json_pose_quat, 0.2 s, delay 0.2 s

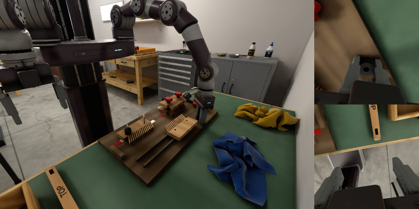R 299 -304 208, 0 0 -100, -2 -100 0, 94. L 549 201 33, -1 0 -100, 76 -64 -1, 26. Base. Camera 755 -355 395, -58 68 -46, 76 64 -1
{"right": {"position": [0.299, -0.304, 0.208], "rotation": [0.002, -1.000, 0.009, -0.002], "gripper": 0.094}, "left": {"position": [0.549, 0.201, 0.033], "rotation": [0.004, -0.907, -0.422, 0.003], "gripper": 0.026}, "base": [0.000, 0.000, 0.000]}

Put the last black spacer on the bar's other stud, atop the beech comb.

{"left": {"position": [0.549, 0.201, 0.047], "gripper": 0.000}}
